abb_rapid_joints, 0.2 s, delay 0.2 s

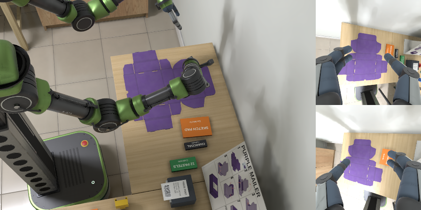R joints 1 31 82 55 -88 86, 735 -108 1186, 45 26 -86, 12 -97 -23, 88, tips 0 -53 145, 12 52 147, -12 52 147. L joints 11 33 79 59 -95 80, 736 195 1186, 45 -26 -86, -12 -97 23, 75, tips 0 47 146, 12 -46 147, -12 -46 147. Torso joints 823. Base. Camera 304 -840 2434, 16 45 -88, 96 -29 2
T_ROB_R: MoveAbsJ [0.9,31.2,82.2,55.3,-88.2,85.7], vmax, fine, tool0;
T_ROB_R: g_MoveTo 88.1;
T_ROB_R: Set_thumb [0.0,-52.9,145.4];
T_ROB_R: Set_index [11.5,52.2,146.6];
T_ROB_R: Set_middle [-11.5,52.2,146.6];
T_ROB_L: MoveAbsJ [10.6,32.7,79.4,59.2,-94.9,79.8], vmax, fine, tool0;
T_ROB_L: g_MoveTo 75.5;
T_ROB_L: Set_thumb [0.0,46.7,145.6];
T_ROB_L: Set_index [11.5,-45.9,146.7];
T_ROB_L: Set_middle [-11.5,-45.9,146.7];
Set_torso [822.9];
Set_base [0.0,0.0,0.0];

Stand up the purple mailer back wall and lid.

T_ROB_R: MoveAbsJ [0.8,31.1,82.6,55.2,-88.2,85.9], vmax, fine, tool0;
T_ROB_R: g_MoveTo 88.2;
T_ROB_R: Set_thumb [0.0,-53.5,145.1];
T_ROB_R: Set_index [11.5,52.0,146.1];
T_ROB_R: Set_middle [-11.5,52.0,146.1];
T_ROB_L: MoveAbsJ [10.8,32.6,79.7,59.3,-95.0,79.9], vmax, fine, tool0;
T_ROB_L: g_MoveTo 75.7;
T_ROB_L: Set_thumb [0.0,46.9,145.6];
T_ROB_L: Set_index [11.5,-45.6,147.0];
T_ROB_L: Set_middle [-11.5,-45.6,147.0];
Set_base [-41.3,74.2,-3.2];
